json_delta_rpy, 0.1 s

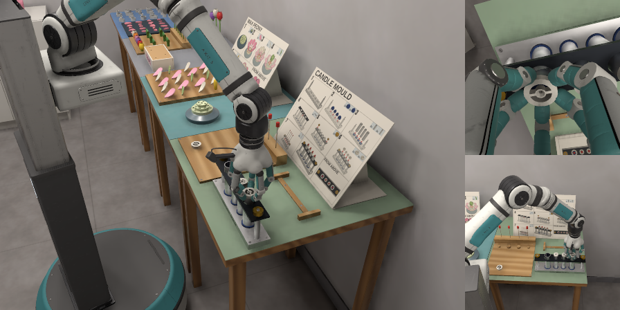R 309 -548 121, 0 0 -100, 98 19 0, 28, tips 0 -24 147, 22 -6 146, 13 16 146, -13 17 146, -23 -7 147. Camera -177 -1219 799, 45 69 -56, 84 -54 0

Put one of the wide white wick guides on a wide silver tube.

{"arm": {"thumb": {"thumb_x": 0.0, "thumb_y": -4.0, "thumb_z": 1.0}, "index": {"index_x": 4.2, "index_y": -0.7, "index_z": 1.0}, "middle": {"middle_x": 2.1, "middle_y": 2.7, "middle_z": 0.6}, "ring": {"ring_x": -1.0, "ring_y": 2.0, "ring_z": 1.0}, "little": {"little_x": -4.7, "little_y": -0.7, "little_z": 1.0}}}
